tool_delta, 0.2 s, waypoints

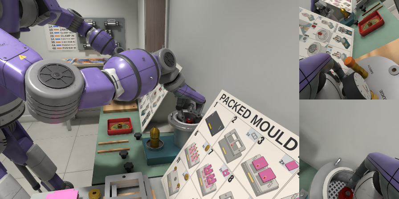R 129 304 589, 0 100 0, 99 0 17, 10, tips 16 30 124, 16 64 126, 6 45 62, -10 43 55. L -110 367 1034, 12 99 2, -51 4 86, 5, tips 16 -33 107, 19 -62 109, 6 -44 63, -13 -55 121. Base. Camera 423, 0 37 93, 100 0 0

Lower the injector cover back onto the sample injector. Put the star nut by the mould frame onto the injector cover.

R499500500500501500501t500498500i500501500m500499501r500500500 L500499498499500500495t504476485i504524482m500500500r499493503 B500500500
